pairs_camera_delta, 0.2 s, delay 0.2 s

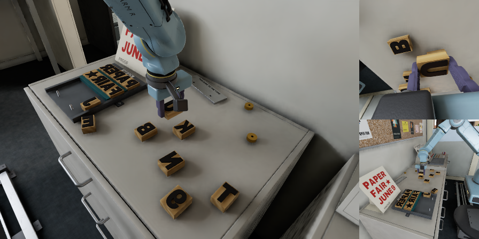R -42 -21 552, -2 74 67, 76 -42 49, 49. Base. Camera 434, 2 -74 -67

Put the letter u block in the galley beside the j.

position x=-114 y=-30 z=+34 rotation rx=+0.1 ry=-1.7 rz=-1.2 grip=-10 | base forward=+0 left=+0 turn_left=+0.0
